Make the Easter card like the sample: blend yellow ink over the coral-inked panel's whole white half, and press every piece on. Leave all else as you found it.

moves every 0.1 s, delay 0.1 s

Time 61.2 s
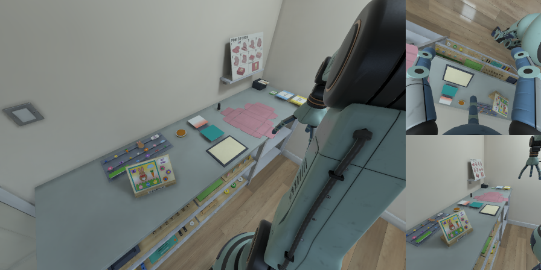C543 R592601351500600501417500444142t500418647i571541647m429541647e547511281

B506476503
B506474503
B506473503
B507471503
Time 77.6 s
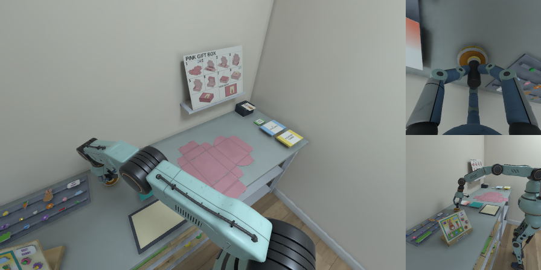C543 R374674354479597513413487451019t500484646i516509645m484509646e461589305

R504501500
R495501490
R494501497
R500501510
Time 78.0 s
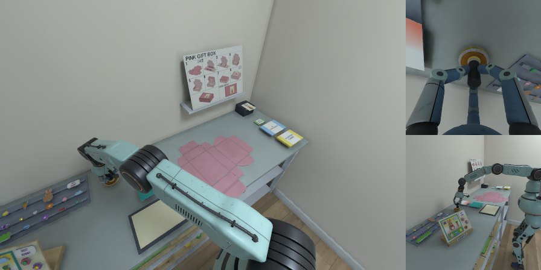C543 R375674353478597513413487451019t500484646i516509646m484509646e461588305

R504501505
R503501495
R497501495
R494501502
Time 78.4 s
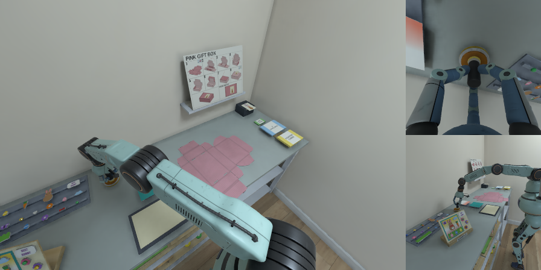C543 R375674354478597513413487452019t500484646i516509645m484509646e461588305

R501501505
R508501503
R502501495
R492501489
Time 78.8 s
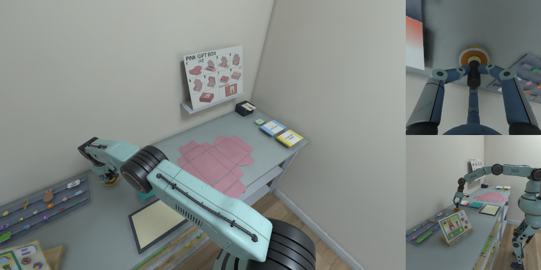C543 R376674354478597513413487452019t500484646i516509645m484509646e461587305

R490501491
hold
R499501499
hold
